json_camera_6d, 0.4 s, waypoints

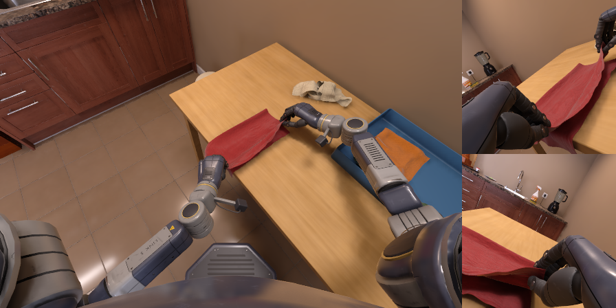R 206 -121 777, -47 18 86, -49 -87 -9, 0, tips 20 46 122, 21 58 126, 4 51 124, -13 49 121, -27 51 109. L -23 42 684, 22 1 98, 1 100 -1, 0, tips 15 -43 125, 23 -49 125, 4 -50 126, -12 -47 121, -28 -49 109. Base. Head 0 60. Camera 1521, 0 -50 -87
{"right": {"position": [0.206, -0.121, 0.777], "rotation": [-0.736, 0.462, -0.495, -0.487, -0.869, -0.087], "gripper": 0.000, "thumb": [0.020, 0.046, 0.122], "index": [0.021, 0.058, 0.126], "middle": [0.004, 0.051, 0.124], "ring": [-0.013, 0.049, 0.121], "little": [-0.027, 0.051, 0.109]}, "left": {"position": [-0.023, 0.042, 0.684], "rotation": [0.976, -0.015, -0.217, 0.013, 1.000, -0.011], "gripper": 0.000, "thumb": [0.015, -0.043, 0.125], "index": [0.023, -0.049, 0.125], "middle": [0.004, -0.050, 0.126], "ring": [-0.012, -0.047, 0.121], "little": [-0.028, -0.049, 0.109]}, "base": [0.000, 0.000, 0.000], "head": [0.000, 1.045]}

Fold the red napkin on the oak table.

{"right": {"position": [0.213, -0.104, 0.788], "rotation": [-0.727, 0.486, -0.485, -0.501, -0.859, -0.109], "gripper": 0.000, "thumb": [0.018, 0.066, 0.112], "index": [0.020, 0.040, 0.119], "middle": [0.004, 0.048, 0.122], "ring": [-0.013, 0.050, 0.121], "little": [-0.027, 0.052, 0.109]}, "left": {"position": [-0.016, 0.064, 0.701], "rotation": [0.982, -0.029, -0.188, 0.034, 0.999, 0.023], "gripper": 0.001, "thumb": [0.018, -0.073, 0.111], "index": [0.019, -0.032, 0.118], "middle": [0.005, -0.041, 0.121], "ring": [-0.012, -0.047, 0.121], "little": [-0.028, -0.049, 0.109]}, "base": [0.000, 0.000, 0.000], "head": [-0.001, 1.045]}
